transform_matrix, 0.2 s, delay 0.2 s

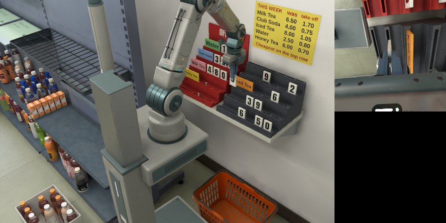R 521 76 186, 0 0 -100, 100 4 0, 5. Base. Camera -551 -884 1016, 46 67 -58, 79 -61 -7
matrix: -0.035 0.999 0.001 0.521 0.999 0.035 -0.003 0.076 -0.003 0.001 -1.000 0.186; gripper: 0.005
base: 0.000 0.000 0.000

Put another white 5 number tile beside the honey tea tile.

matrix: -0.053 0.999 0.001 0.510 0.999 0.053 -0.003 0.178 -0.003 0.001 -1.000 0.173; gripper: 0.000
